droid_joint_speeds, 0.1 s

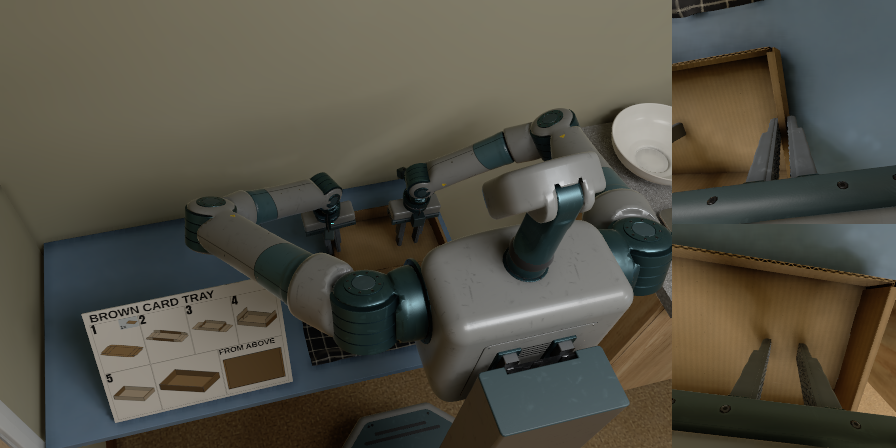R joints 72 15 -118 85 -107 57 79, 552 -58 15, 0 0 -100, 0 -100 0, 36. L joints 66 35 -102 95 69 -60 -114, 551 154 44, 0 -13 -99, 0 99 -13, 11. Torso joints 891. Base. Camera -386 438 1550, 55 -17 -82, -24 -97 4

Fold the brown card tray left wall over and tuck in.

[0.00, 0.00, 0.00, 0.00, 0.00, 0.00, 0.00, 0.72, 0.06, -0.15, -0.07, -0.03, -0.08, -0.25, 0.18, 0.99, 0.000, 0.000, 0.000, 0.00]
